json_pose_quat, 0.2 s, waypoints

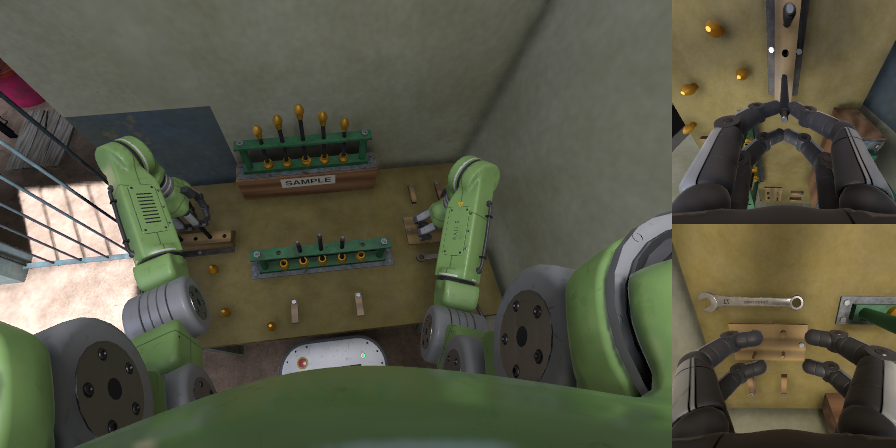R 407 -319 118, -1 0 -100, -3 100 0, 41, tips 19 -28 131, 18 29 131, -18 28 131, -18 -28 131. L 493 305 167, 1 -15 -99, 100 2 0, 5, tips 18 11 146, 18 -10 146, -18 -5 145, -18 5 145. Base. Camera 95 -7 886, 43 -5 -90, -11 -99 0
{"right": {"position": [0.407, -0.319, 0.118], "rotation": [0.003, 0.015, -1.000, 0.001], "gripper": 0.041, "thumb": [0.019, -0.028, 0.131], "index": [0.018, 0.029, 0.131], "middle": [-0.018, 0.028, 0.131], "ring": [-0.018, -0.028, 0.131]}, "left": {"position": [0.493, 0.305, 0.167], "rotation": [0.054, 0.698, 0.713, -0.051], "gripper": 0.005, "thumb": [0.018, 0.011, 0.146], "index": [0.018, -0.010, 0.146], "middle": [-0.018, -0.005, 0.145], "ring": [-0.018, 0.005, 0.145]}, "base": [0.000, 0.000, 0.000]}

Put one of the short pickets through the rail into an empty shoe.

{"right": {"position": [0.406, -0.319, 0.118], "gripper": 0.042, "thumb": [0.019, -0.029, 0.132], "middle": [-0.018, 0.027, 0.131], "ring": [-0.018, -0.027, 0.131]}, "left": {"position": [0.493, 0.305, 0.207], "rotation": [0.053, 0.698, 0.712, -0.052], "gripper": 0.000, "thumb": [0.018, -0.005, 0.138], "index": [0.018, 0.015, 0.132], "middle": [-0.018, 0.017, 0.132], "ring": [-0.018, -0.017, 0.132]}}
